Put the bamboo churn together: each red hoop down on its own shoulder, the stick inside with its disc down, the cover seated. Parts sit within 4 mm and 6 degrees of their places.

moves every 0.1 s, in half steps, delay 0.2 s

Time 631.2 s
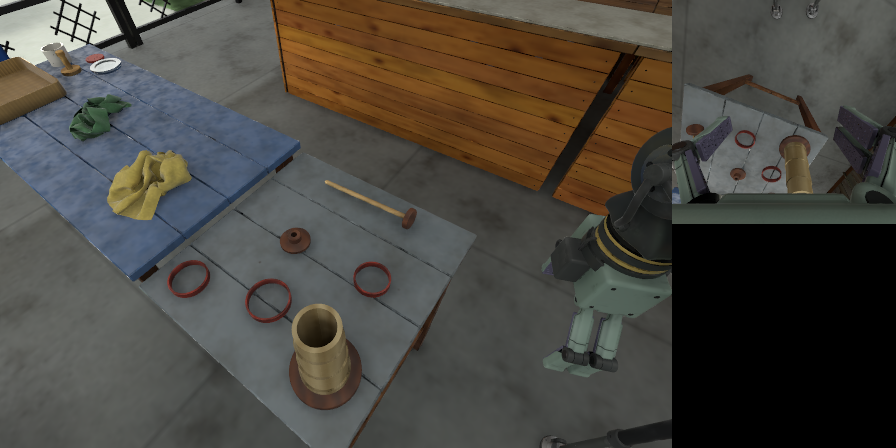C551 R566602299500600501476501403120e578576217

hold
B501499500
B502496500
B504492500
B506487500
B508483500
B510479500
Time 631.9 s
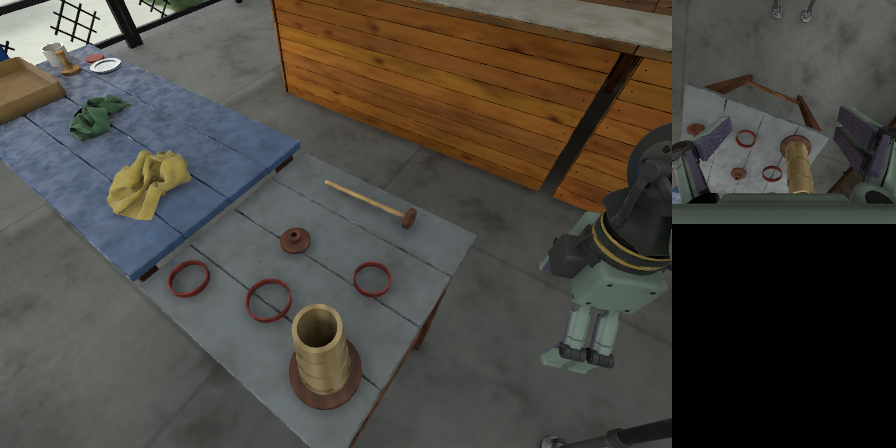C551 R565602301500600501476501403120e577576218

B512475500
B514472500
B516469500
B517466500
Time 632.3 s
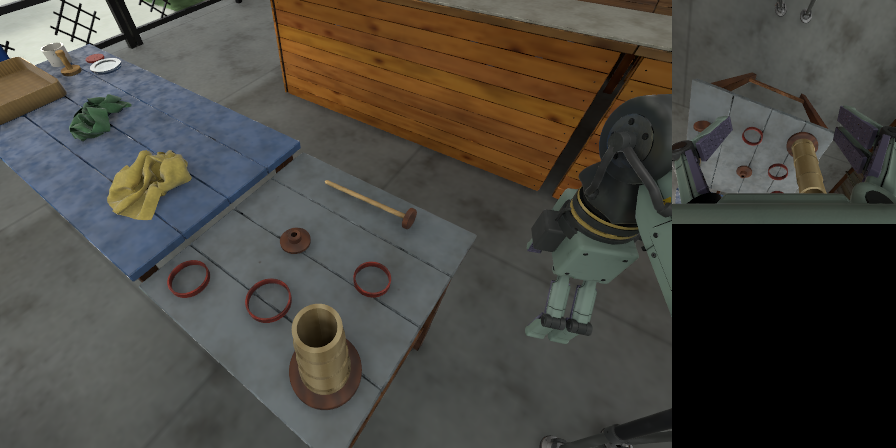C551 R563602312500600501476501403120e575576231

B518463500
B519461500
B520459501
B522456501
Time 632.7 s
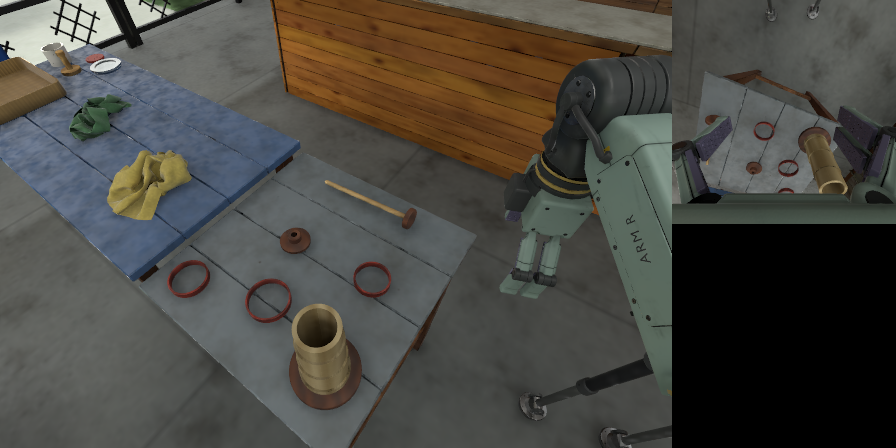C551 R560602328500600501476501403120e571576248

B522455500
B522456500
B522456500
B522455500
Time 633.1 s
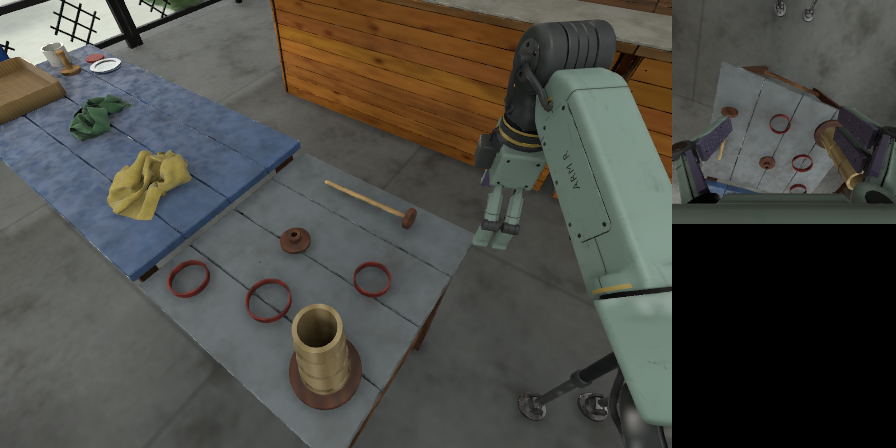C551 R555602348500600501476501403120e567576268

B522455500
B522456500
B521458500
B520460500
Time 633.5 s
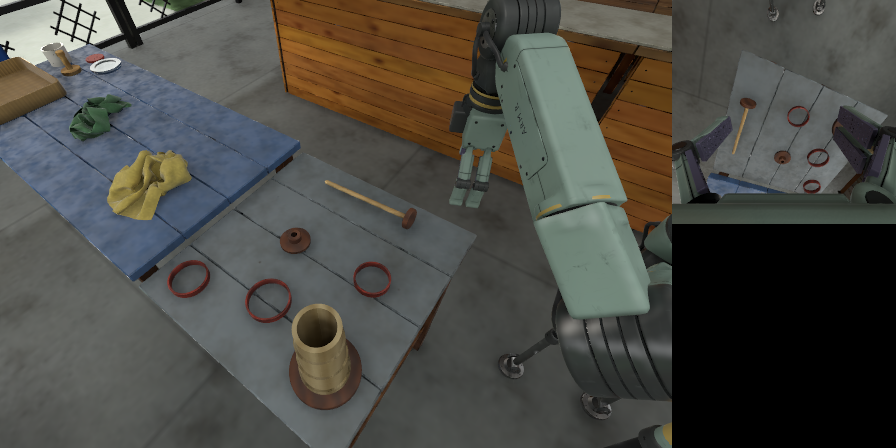C551 R551602369500600501476501403120e562576289

B519461501
B518464500
B516466500
B515469500
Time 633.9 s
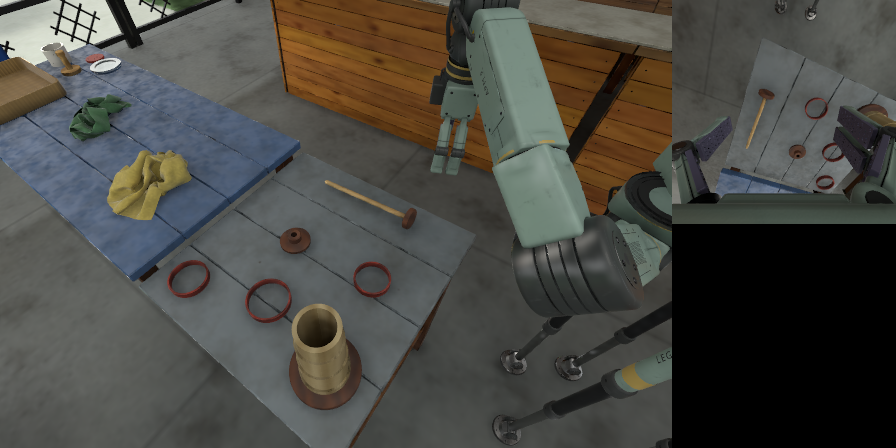C551 R546602387500600501476501403120e558576307

B513473500
B512477500
B510481500
B508484500
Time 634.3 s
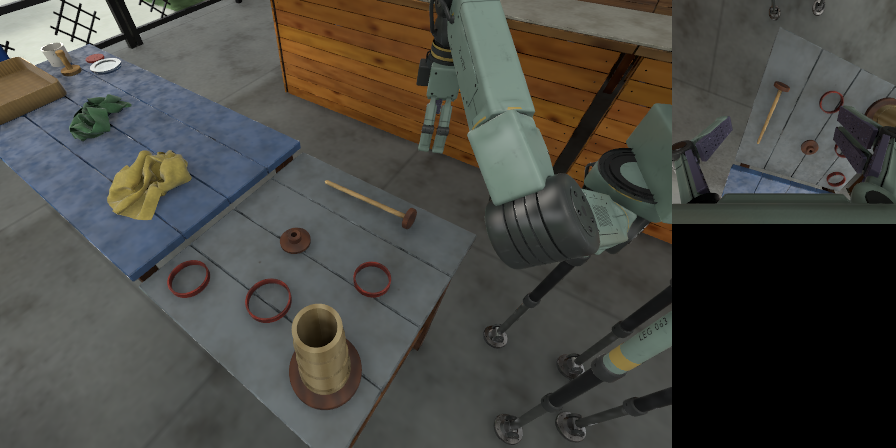C551 R544602401500600501476501403120e555576320

B506488500
B503492500
hold
hold
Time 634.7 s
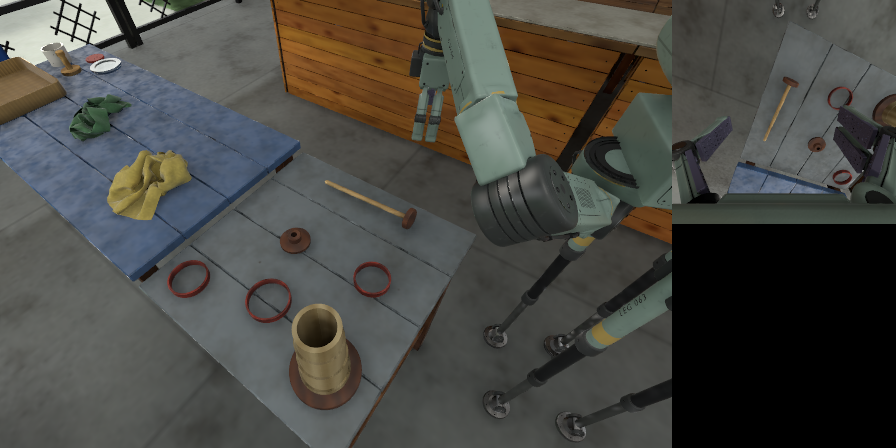C551 R542602408500600501476501403120e554576326

hold
hold
hold
hold
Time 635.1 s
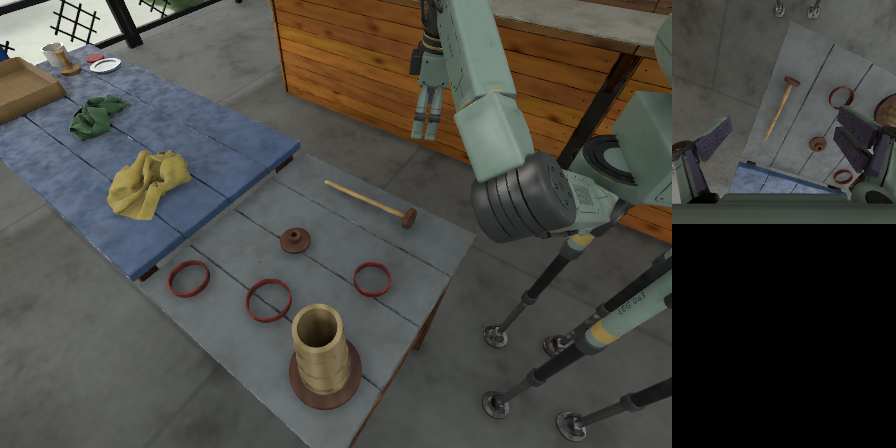C551 R542602408500600501476501403120e554576326

R489508491497484502500
R476516482493466507500
R463524474491446511500
R454530468490434514500e512494489
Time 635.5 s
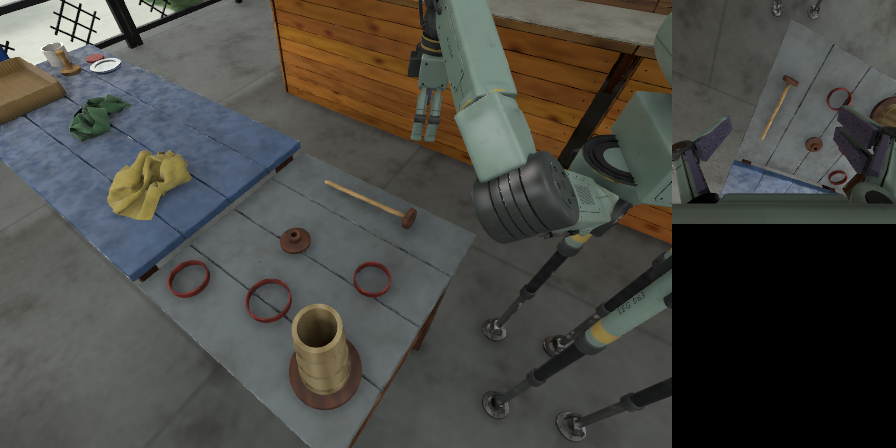C551 R540603407499600499484499401120e555576325

R448534462491426518500e511496491
R446536462490426521500e503504491
R448532462491428523500e503502493
R448534462495426525500e504500492
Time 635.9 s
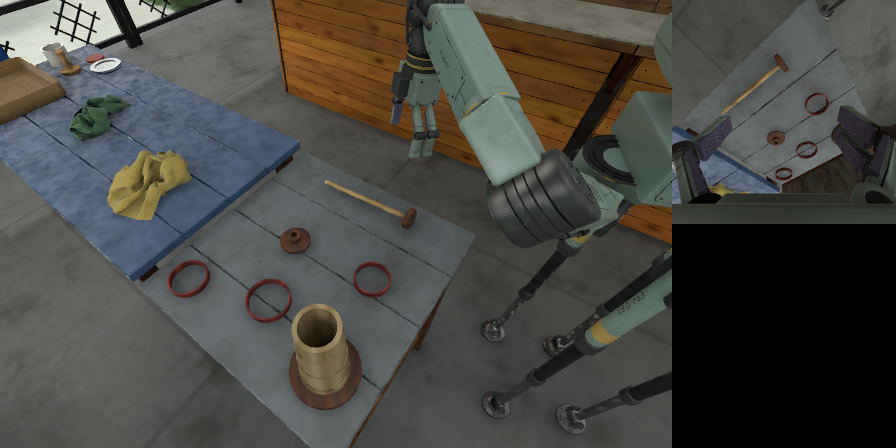C551 R531609400491599489532493406120e558574323

R448534462497426528500e497510492
R448534462497428531500e499506496
R448534462499430532500e499506496
R448532462501430533500e492516496
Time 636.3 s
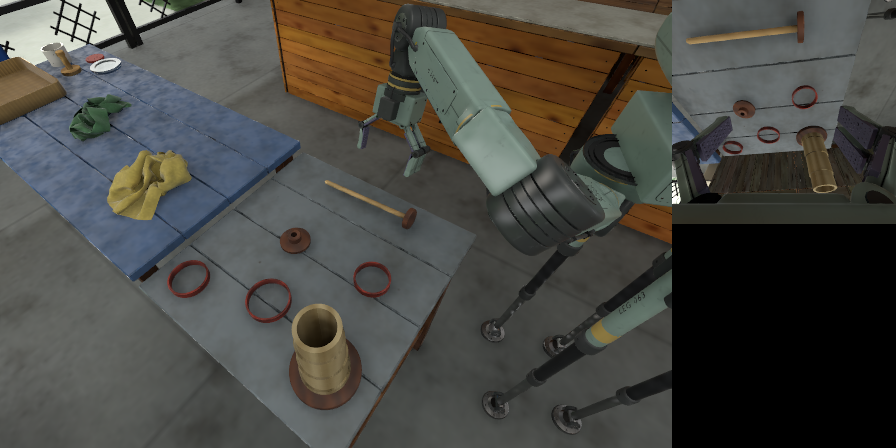C551 R519617392482596478578501437120e558575322

R449534464502432535500e493512497
R448536465504432538500e500502500
R449532464505434540500
R448532462506436542500e491516497
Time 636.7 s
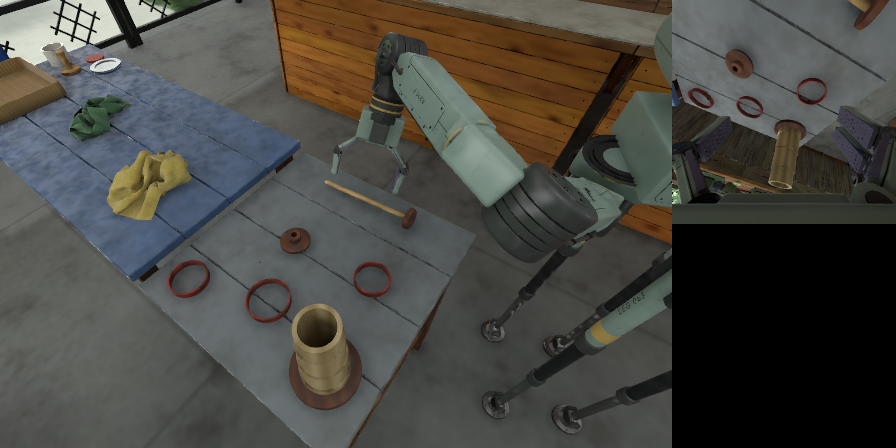C551 R507625383472590466596526490120e557577321

R449532464507438543500e481534493
R449534464511438545500e482532495
R449534464512440547500
R448534462512440550500
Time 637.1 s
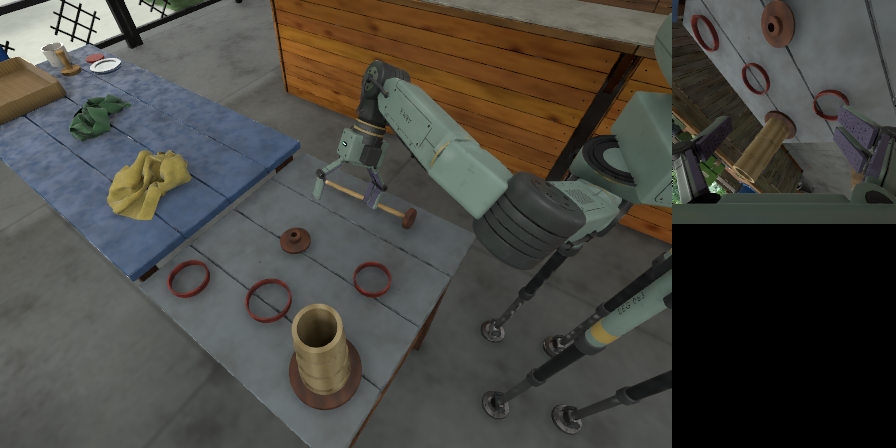C551 R496632376464582456577553535120e554581320

R447534463513442552500
R447534463516444552500
R449534464517448554500
R448534462519448557500
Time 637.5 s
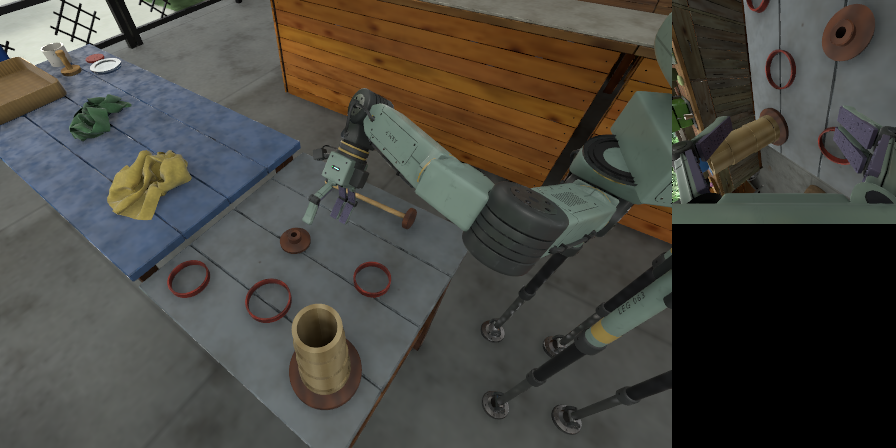C551 R486639369458574448539567564120e553584321

R448534465520450559500
R447534463520452559500e484534501
R447534463521454560500
R449534464522458562500
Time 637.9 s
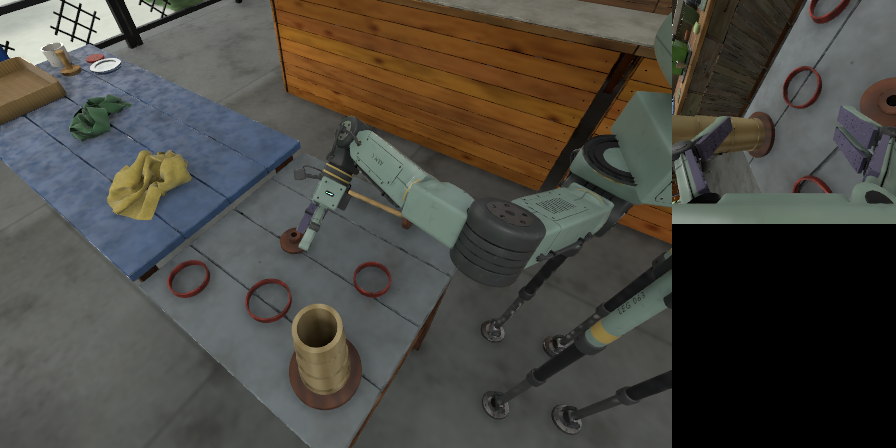C551 R473647360451562439477559578120e548593321

R449536464523460564500
R448538462523462564500e485544503
R449546464525464563500e485532510
R453554469523470559500e483522518
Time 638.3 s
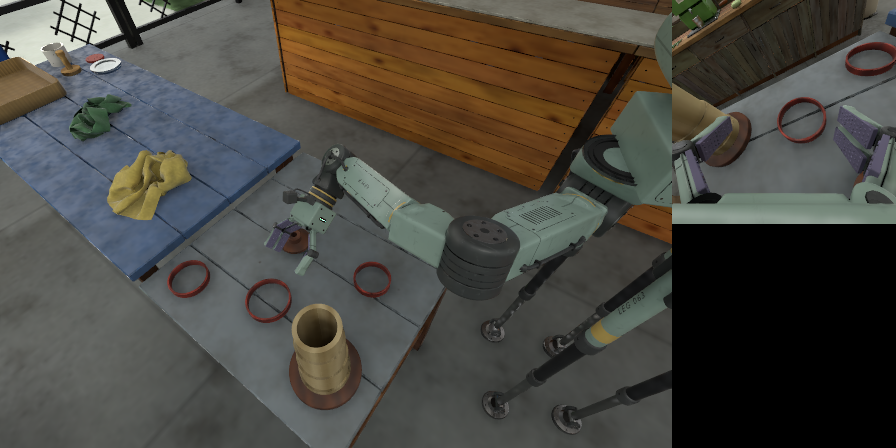C551 R464653353446551433438529573120e546600321

R468554478516480542500e485520517
R483546489509492521500e488514515
R495526496503498508500e496506505
Re498500504
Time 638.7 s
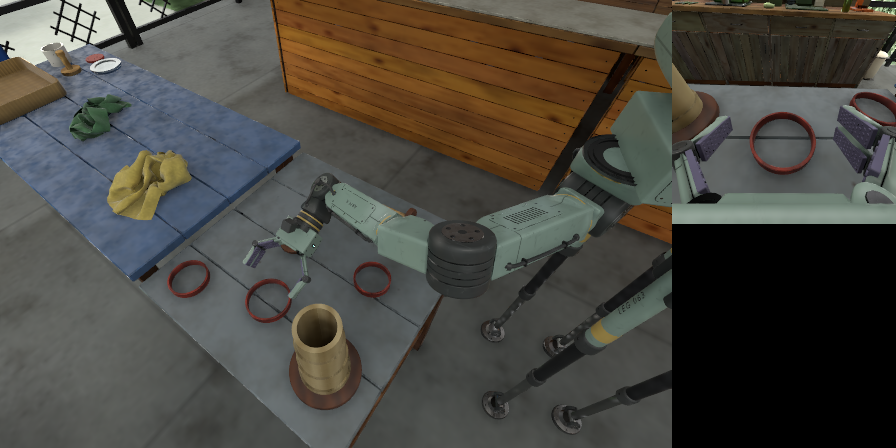C551 R455665347443541429420493560120e542607325

R501502502
hold
R499502498
R494512492
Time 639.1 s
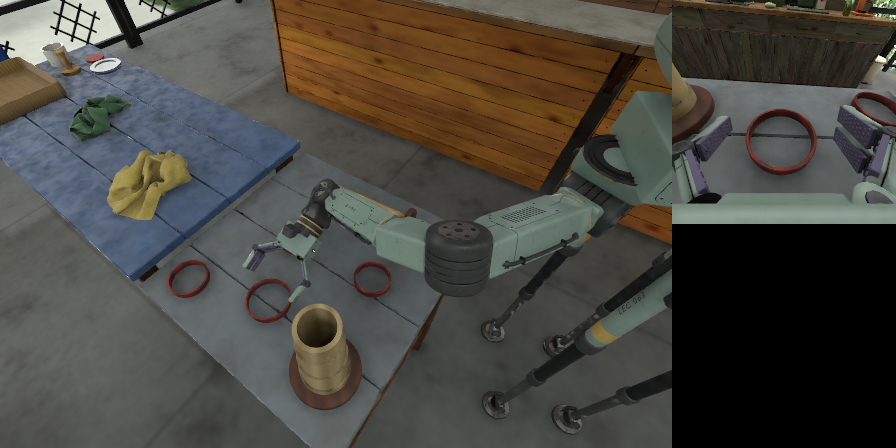C551 R455666347443540429420492560120e541607325

R489524483
R488534486
R492534488
R498532497
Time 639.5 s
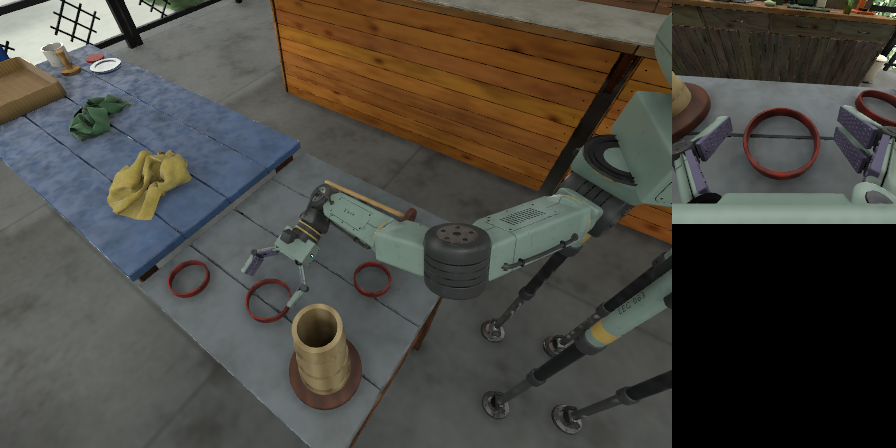C551 R453670345443540429420493560120e541608325

R499526498
R500516500
hold
hold
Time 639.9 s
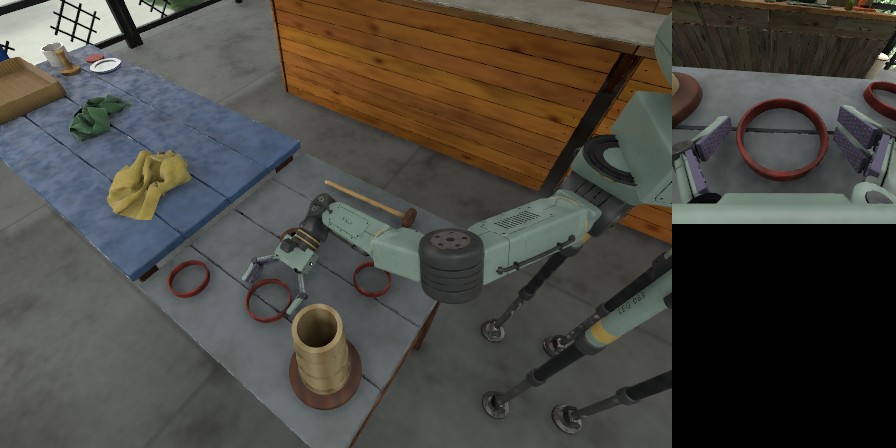C551 R453676344443540429420493560120e540612325

hold
R500500500500500500479
hold
hold
hold
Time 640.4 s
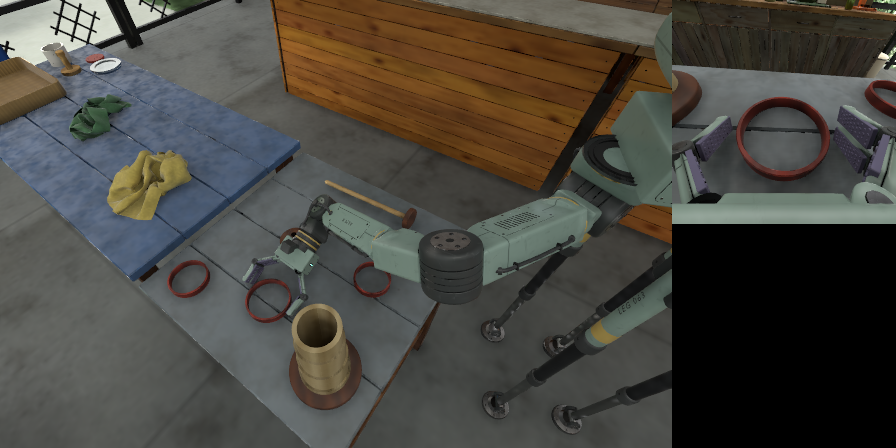C551 R453676344443540429420493560119e540613325

hold
hold
hold
hold
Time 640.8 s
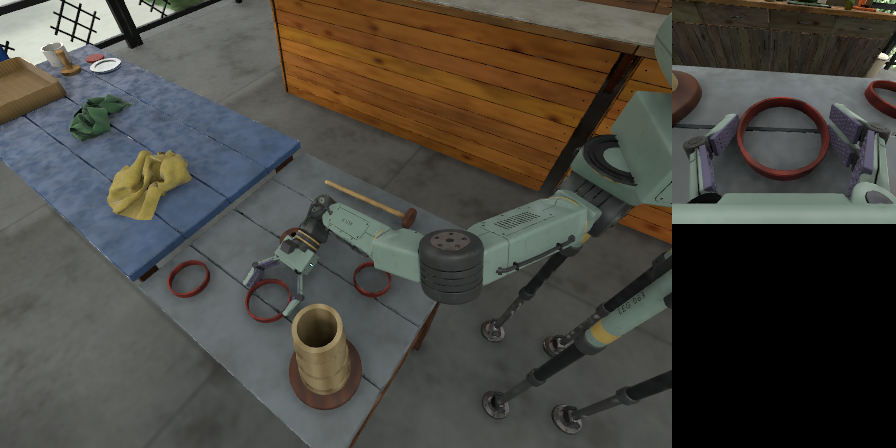C551 R453676344443540429420492560106e540613325

R500478500
R502454499
R504424495
R507406493
R511396488
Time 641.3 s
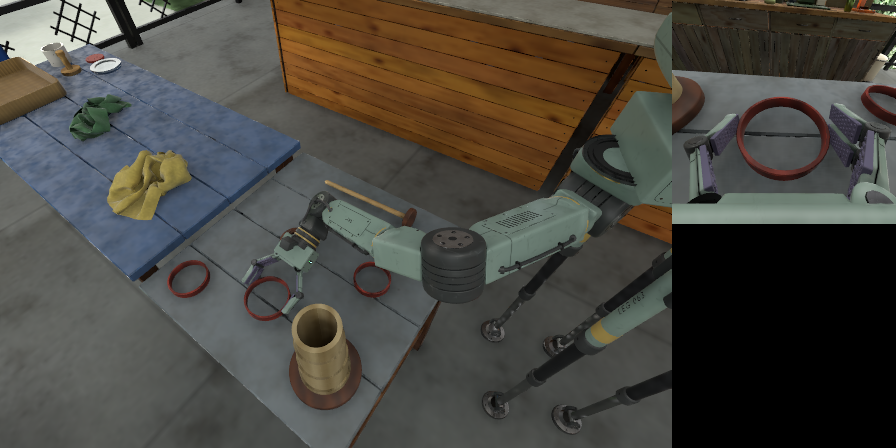C551 R453670344442541429420493560106e542608324

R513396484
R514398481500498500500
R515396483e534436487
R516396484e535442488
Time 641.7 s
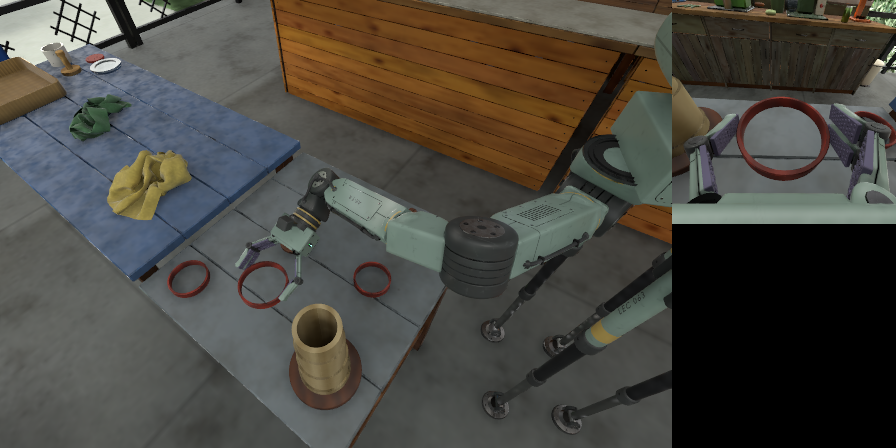C551 R455648341442541429421492560106e548595319

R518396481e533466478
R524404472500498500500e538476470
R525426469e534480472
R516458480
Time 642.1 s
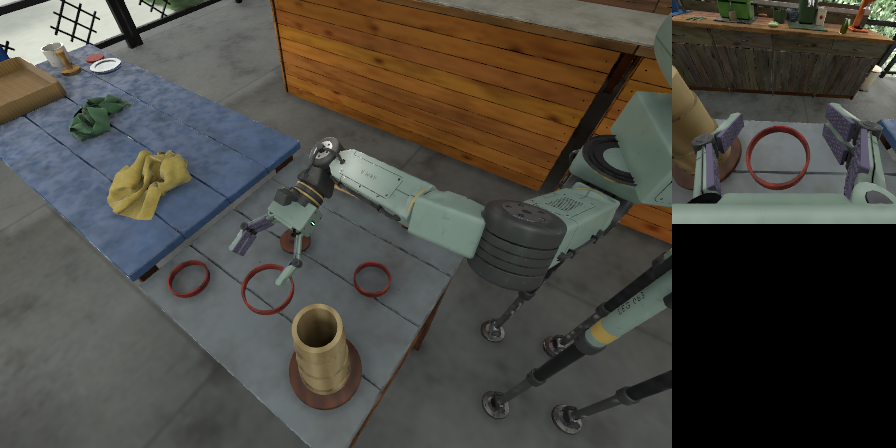C551 R459626337443541429420492560099e556586315

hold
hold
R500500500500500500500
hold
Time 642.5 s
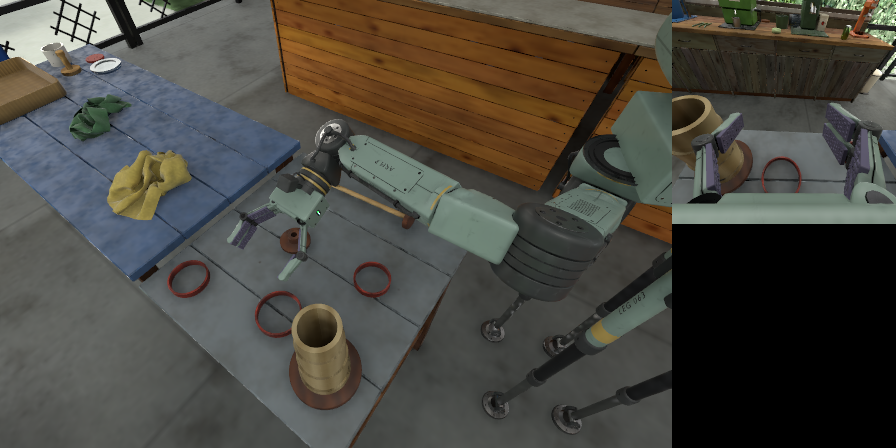C551 R462619334443541429420492560099e559584312

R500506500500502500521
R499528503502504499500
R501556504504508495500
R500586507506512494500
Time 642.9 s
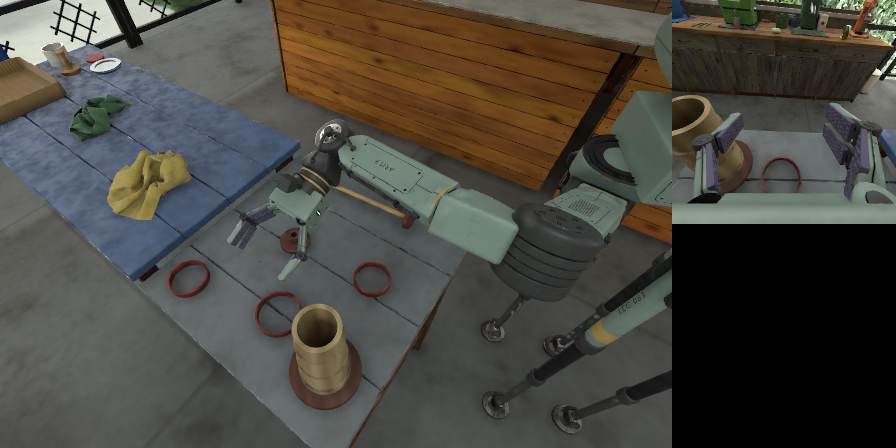C551 R462619334442541429421492560100e559585312

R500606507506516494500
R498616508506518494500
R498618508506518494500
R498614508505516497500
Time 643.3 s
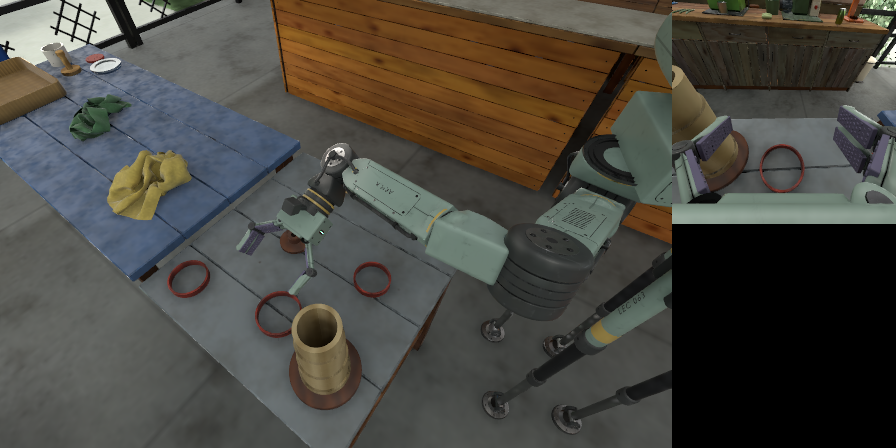C551 R462638335438546437426493567120e558595307

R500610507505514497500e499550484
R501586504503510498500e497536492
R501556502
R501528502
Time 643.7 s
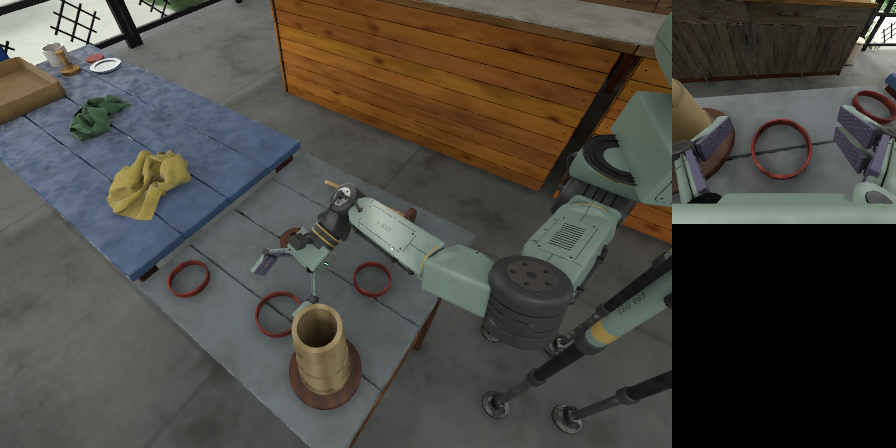C551 R462660337433549444433493574120e558604304

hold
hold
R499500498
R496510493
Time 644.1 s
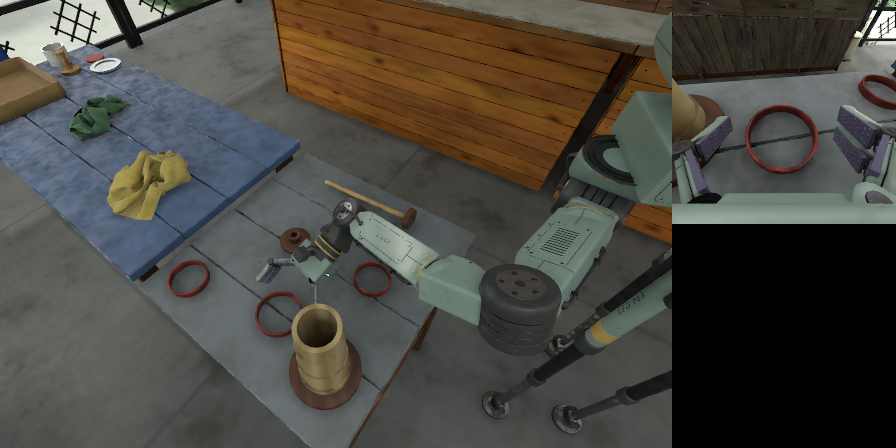C551 R462667337432550446435493575120e557607304

R491522489
R491530489
R493530493
R496528498
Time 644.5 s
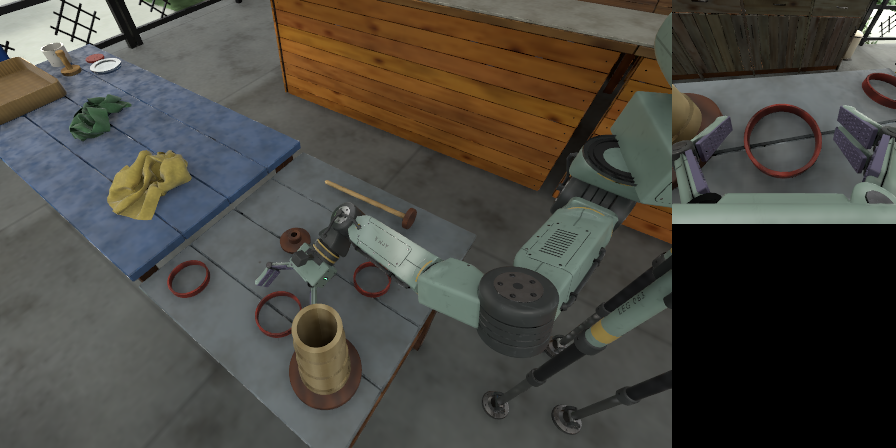C551 R460671335432550446434493575120e557610304

R498524501
R500514500
hold
R500500500
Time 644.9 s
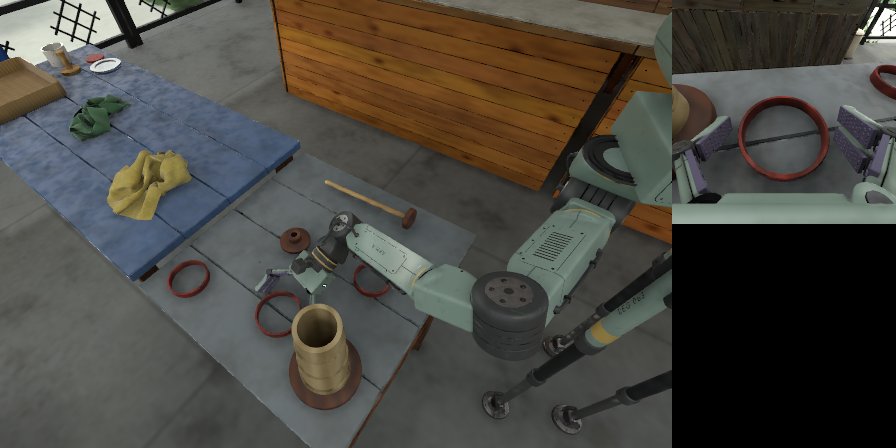C551 R460676335432550446435493575120e556612304

hold
R500500500499502498479
hold
R500500500500500500500
hold
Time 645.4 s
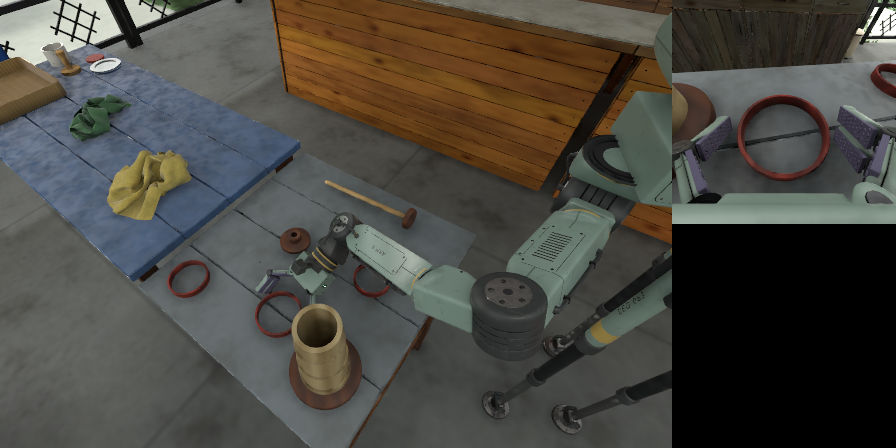C551 R460676335432550446435494576119e556613304

hold
hold
hold
hold
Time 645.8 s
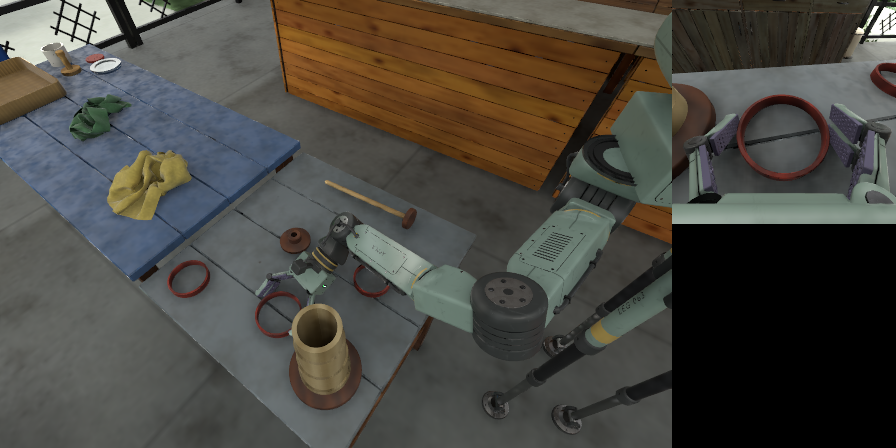C551 R460676335432550446435493576106e556613304

R500474500
R500446500
R500414500e513448498
R502396499e519438497
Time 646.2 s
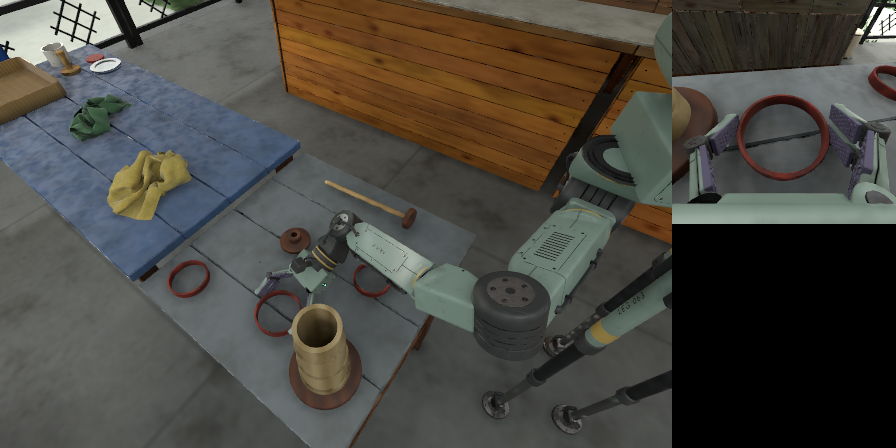C551 R460673335432550446435493576106e556612304

R500388500e520436501
R499386498
R499384498
R502384499e517462501
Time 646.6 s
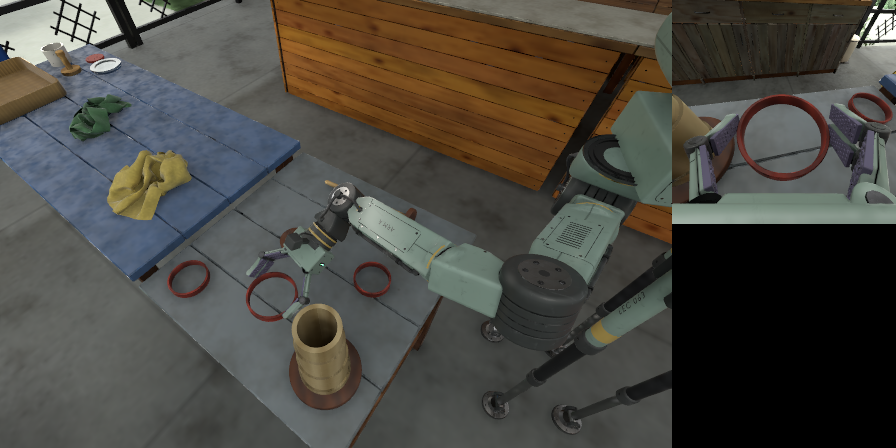C551 R460648335432550446435493576106e561597303

R503384498500498500500e514482496
R508390487500496500500e512502489
R527404465500492500500e525498481
R550426445498486501500e543484474
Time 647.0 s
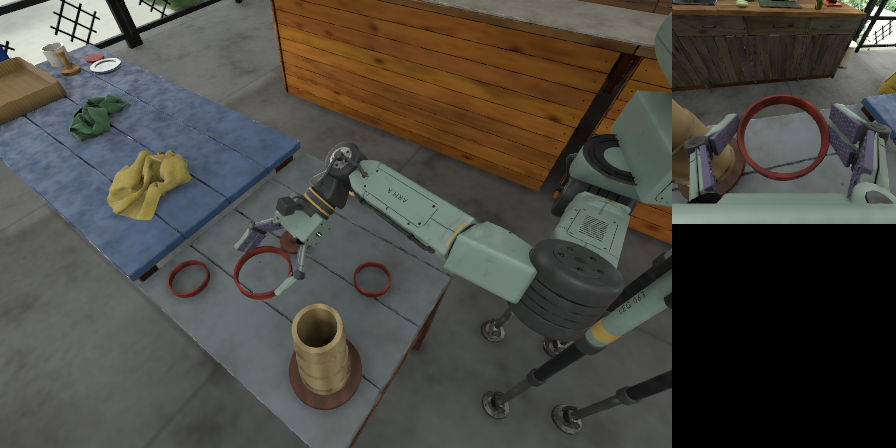C551 R460626334433550446435493575106e564592303

R566458427498482501500e557482467
R574490419500480500500e564490462
R578506412500478500500e570496461
R576510416500480500500
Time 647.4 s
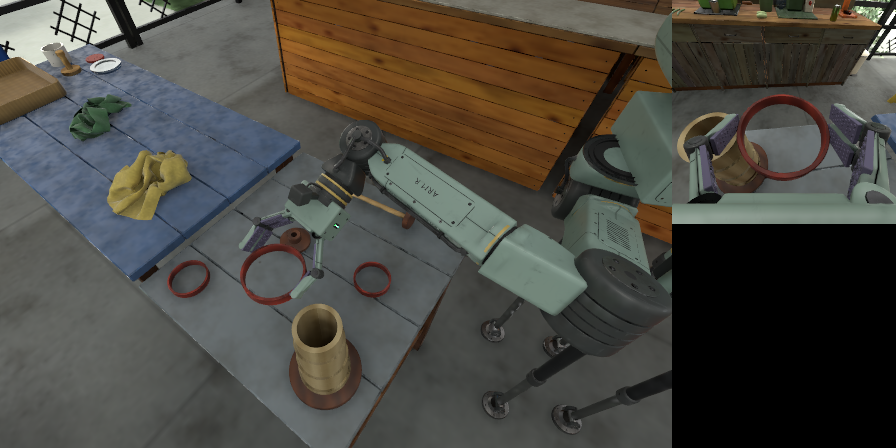C551 R471613322438550440428493569106e572590298

R560508436499484498500
R540508456499488498500
R520506477
hold
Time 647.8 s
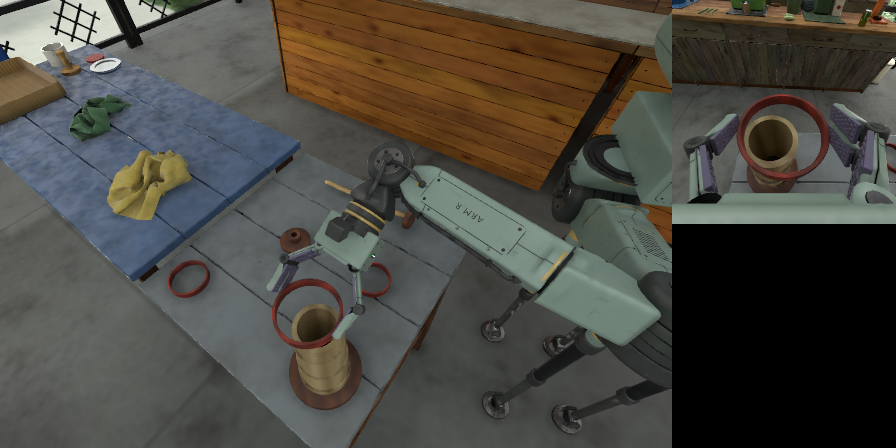C551 R486615306446550432419493559106e588590289

R502500499
hold
R500504500
R500522500
R501546502
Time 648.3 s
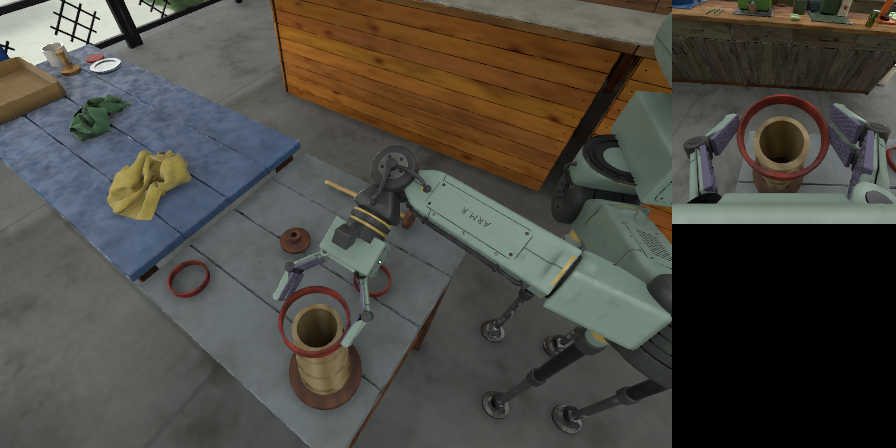C551 R487615305447550431419493558106e588590289

R501568502
R500580500
R500584500
R500584500
